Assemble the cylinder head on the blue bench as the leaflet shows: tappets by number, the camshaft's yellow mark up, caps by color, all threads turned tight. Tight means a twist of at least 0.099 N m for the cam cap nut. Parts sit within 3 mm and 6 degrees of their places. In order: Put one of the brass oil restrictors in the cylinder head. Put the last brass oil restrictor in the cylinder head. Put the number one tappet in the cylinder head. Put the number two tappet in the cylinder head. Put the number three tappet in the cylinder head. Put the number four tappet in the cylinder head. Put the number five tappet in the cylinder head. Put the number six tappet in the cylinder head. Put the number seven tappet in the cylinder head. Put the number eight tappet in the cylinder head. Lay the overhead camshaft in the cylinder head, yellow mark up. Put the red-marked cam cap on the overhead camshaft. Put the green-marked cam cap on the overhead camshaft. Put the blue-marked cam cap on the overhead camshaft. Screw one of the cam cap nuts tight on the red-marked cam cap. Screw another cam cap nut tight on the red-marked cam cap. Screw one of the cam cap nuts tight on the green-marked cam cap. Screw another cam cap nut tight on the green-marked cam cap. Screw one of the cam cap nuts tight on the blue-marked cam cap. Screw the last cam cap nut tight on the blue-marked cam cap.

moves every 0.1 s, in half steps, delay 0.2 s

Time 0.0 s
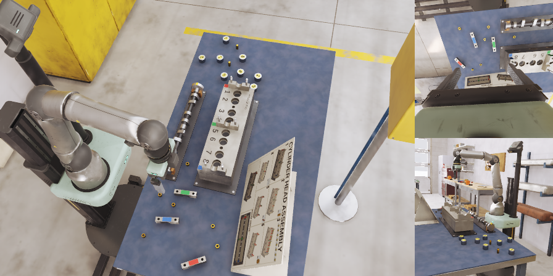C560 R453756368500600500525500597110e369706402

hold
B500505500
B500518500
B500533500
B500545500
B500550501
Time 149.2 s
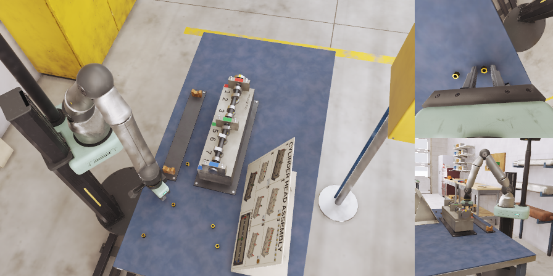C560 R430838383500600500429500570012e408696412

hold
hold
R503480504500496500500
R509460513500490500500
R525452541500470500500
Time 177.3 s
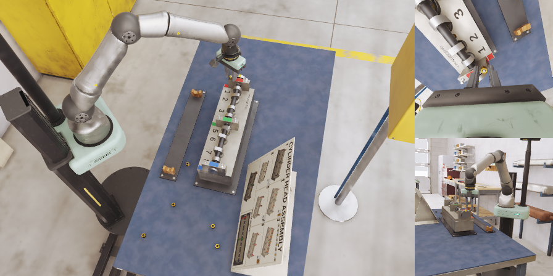C560 R502795493500600499413501549021e422703469

R500500500499392502500
R500500500499398502479
R500500500500438500500
R500500500501480498500
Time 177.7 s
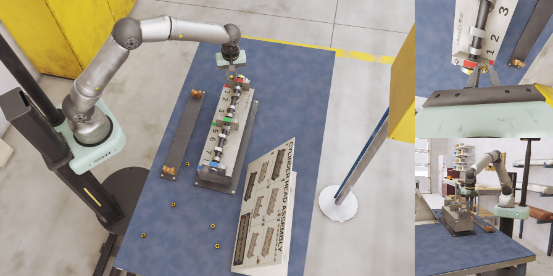C560 R502795493500600499402500479021e423703464

hold
R500500500500508500500
R500500500500546500500
R500500500500586500500
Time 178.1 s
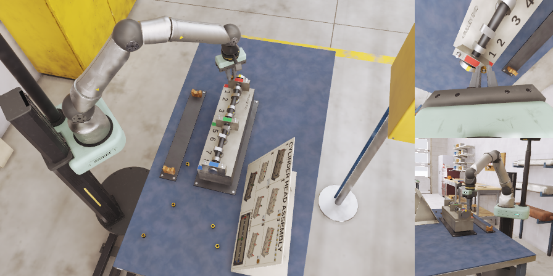C560 R502795493500600499407500463012e424703463

R500500500500602500500
R500500500500604500500
R500500500500606500500e489500532
R500500500500606500500
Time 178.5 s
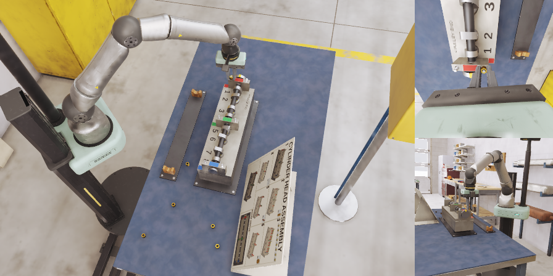C560 R502795493500600500406500534012e422703467

R500500500500604500500
R500500500500604500500
R500500500498606499500
R500500500498606499500
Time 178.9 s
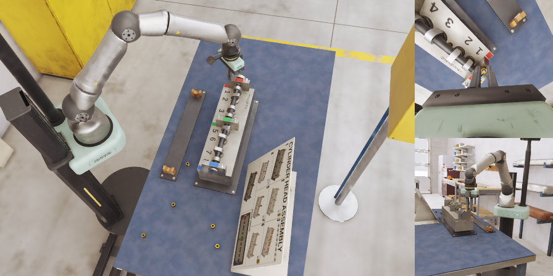C560 R502795493500600500460500592012e420704474

R500500500500606500500
R500500500501606498500
R500500500501606498500
R500500500500604500500
